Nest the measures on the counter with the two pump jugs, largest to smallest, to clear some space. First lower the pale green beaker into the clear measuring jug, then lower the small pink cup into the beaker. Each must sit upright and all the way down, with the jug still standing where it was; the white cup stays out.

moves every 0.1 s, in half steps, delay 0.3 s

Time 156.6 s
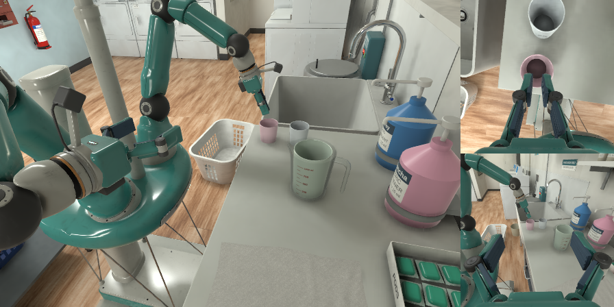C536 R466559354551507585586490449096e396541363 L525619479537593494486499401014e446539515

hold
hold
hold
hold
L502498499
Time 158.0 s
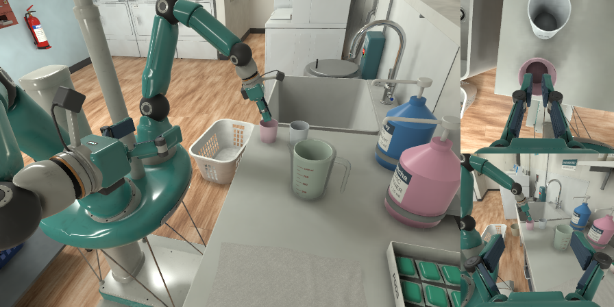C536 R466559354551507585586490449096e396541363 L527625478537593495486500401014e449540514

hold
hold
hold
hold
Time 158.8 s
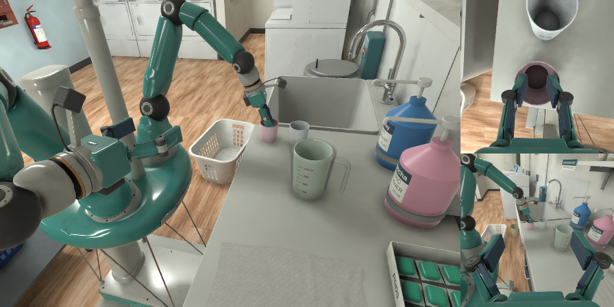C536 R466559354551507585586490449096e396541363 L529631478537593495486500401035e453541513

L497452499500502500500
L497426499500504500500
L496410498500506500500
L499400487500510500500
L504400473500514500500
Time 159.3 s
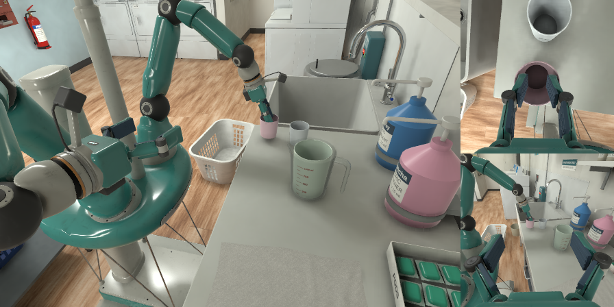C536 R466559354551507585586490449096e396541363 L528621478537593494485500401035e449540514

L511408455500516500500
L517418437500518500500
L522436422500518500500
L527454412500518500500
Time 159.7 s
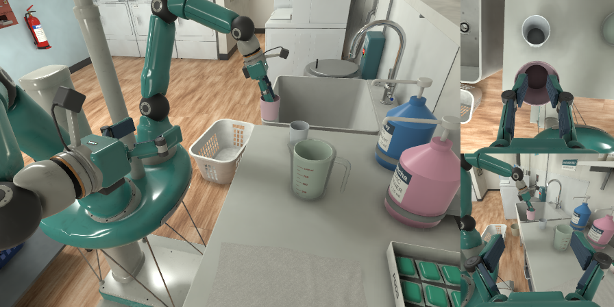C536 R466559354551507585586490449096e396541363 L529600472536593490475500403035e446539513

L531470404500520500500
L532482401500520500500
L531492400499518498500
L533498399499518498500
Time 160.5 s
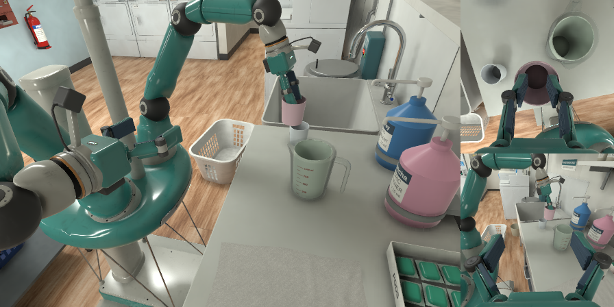C536 R466559354552507585586490449096e396541363 L542588431532593481450500414035e468546486

L525498427
L517498449499502498500
L509496473
hold
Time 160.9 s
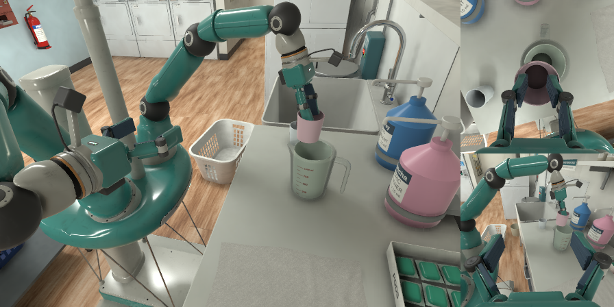C536 R466559354552507585586490449096e396541363 L548589412531593480444500417035e477558467

hold
hold
hold
hold
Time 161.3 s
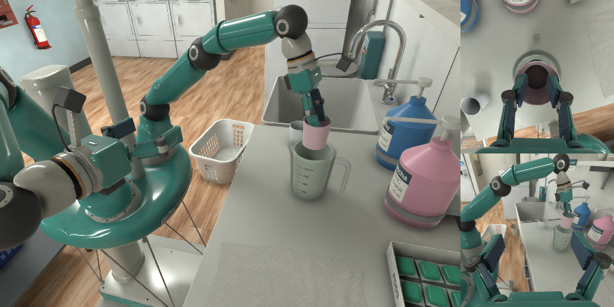C536 R466559354551507585586490449096e396541363 L550589408531593479444500417035e479562462

L498520501497500499500
L498544501
L498562501
L500570500
L503574498
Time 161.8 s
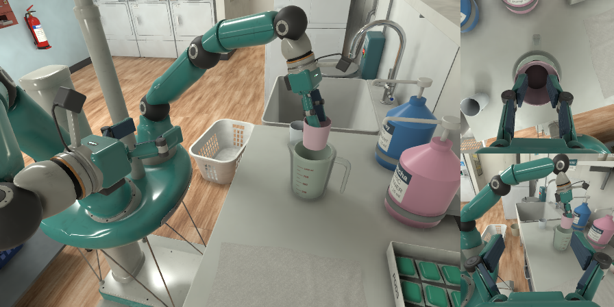C536 R466559354551507585586490449096e396541363 L550593408531592478444500417035e478559466

L503572498
L503568498
L502558499
L502548499
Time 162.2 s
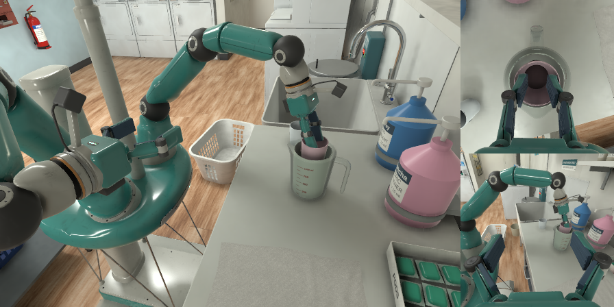C536 R466559354551507585586490449096e396541363 L550609408532592478444500417035e479558469

L501540497
L499532498
L498524501
L501514502
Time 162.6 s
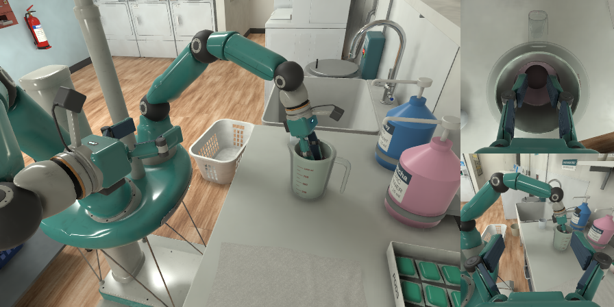C536 R466559354551507585586490449096e396541363 L551622407532592478444499417035e481560469

L500510500
L500506500
L498504501
hold
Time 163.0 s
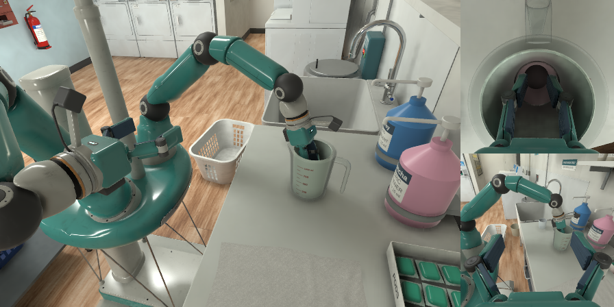C536 R466559354551507585586490449096e396541363 L551627407532592478444499417035e482561469

hold
L499498498500500500490
L499498498500500500490
L498498501500500500490
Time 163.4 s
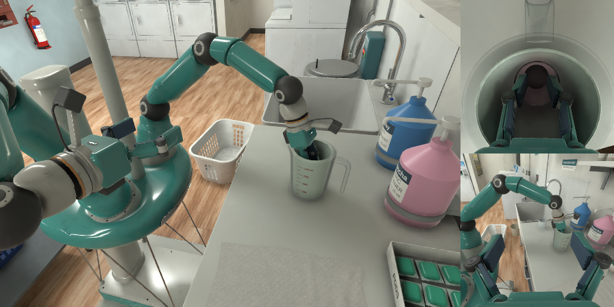C536 R466559354551507585586490449096e396541363 L551629407532592478444499417035e482561469

L498498501
L500498500500500500488
hold
hold
hold
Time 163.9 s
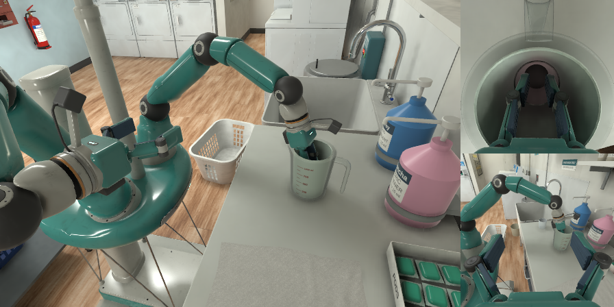C536 R466559354551507585586490449096e396541363 L551629407531592478444499417025e482561469

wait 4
L498496501
hold
hold
L498498501
hold
L498494501
L493476504
L488454508
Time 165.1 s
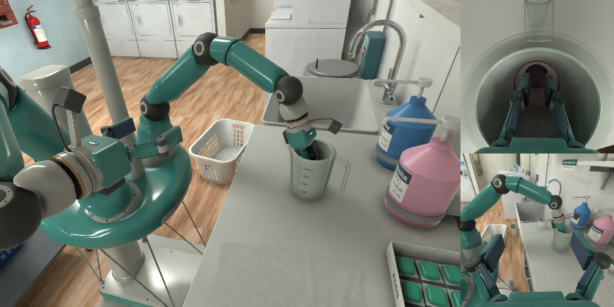C536 R466559354551507585586490449096e396541363 L551629407531592478444499417020e482561469

L485432510
L481418512
L478408514
L473406517500500500527
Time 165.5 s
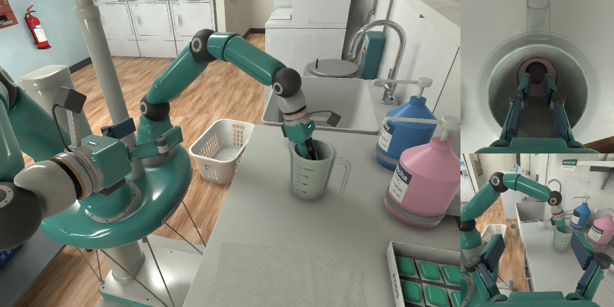C536 R466559354551507585586490449096e396541363 L549620409532592478444499417020e479557471

L461414528
L447424536500500500540
L435442544500500500540
L430458547500500500540
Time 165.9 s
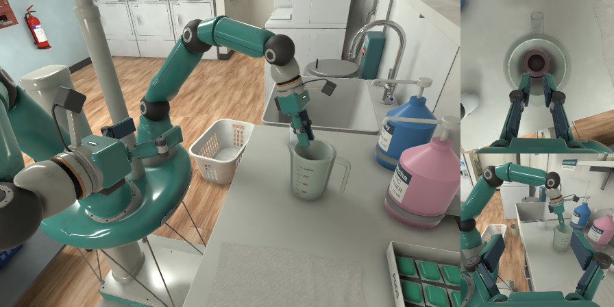C536 R466559354551507585586490449096e396541363 L544603412532592478444499417023e475553474

L440472540500500500540
L456482531501500502530
L476492515
L493498504
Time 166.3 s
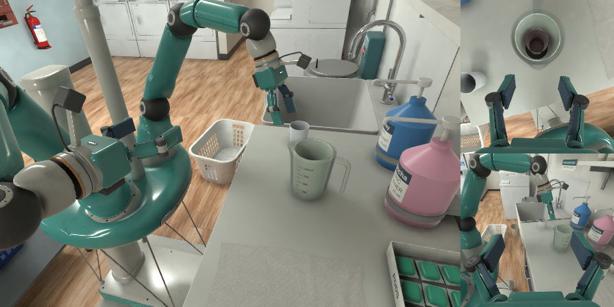C536 R466559354551507586586490449096e396541362 L529591423533592477444499417080e461542488

hold
hold
hold
hold
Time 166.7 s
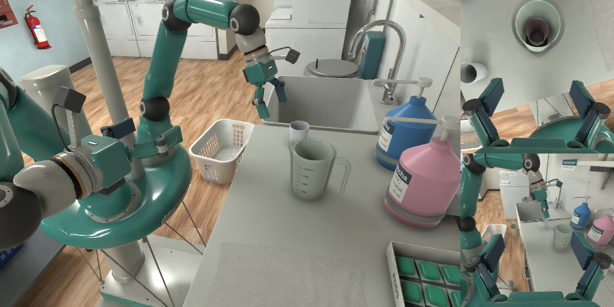C536 R466559354551507585586490449096e396541363 L526590424532592478444499417096e459541490

hold
hold
hold
L498496501
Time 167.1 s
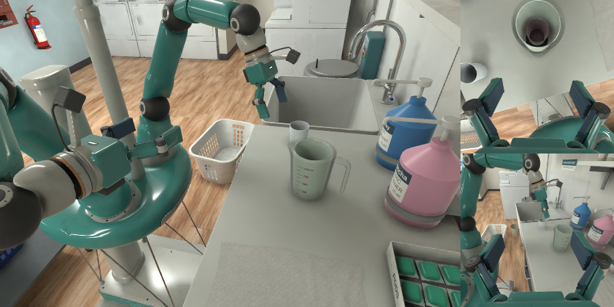C536 R466559354551507585586490449096e396541363 L526590424532592478444499417096e459541490

hold
hold
hold
hold
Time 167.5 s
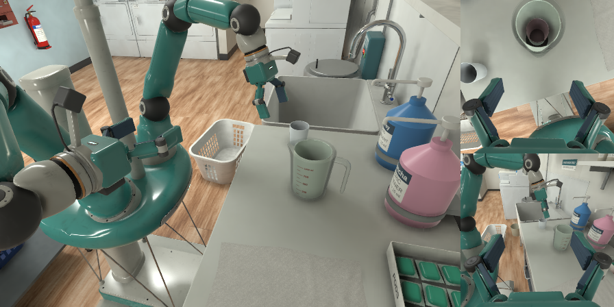C536 R466559354551507585586490449096e396541363 L526590425532592478444499417096e459541490

done
